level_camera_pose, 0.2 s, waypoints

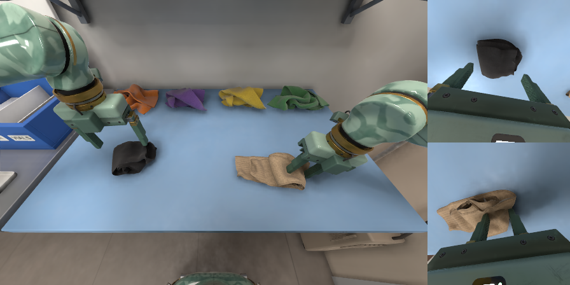R 233 344 189, -21 98 5, 96 22 -17, 42. L -237 277 235, 1 100 0, 100 -1 8, 105. Base. Head 0 50. Camera 1167, 0 77 64, 100 0 0
R558586297479598505596522483042 L441569309501600500600499508105 B500500500 E500500

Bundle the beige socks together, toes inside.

R558586297477597505596523483036
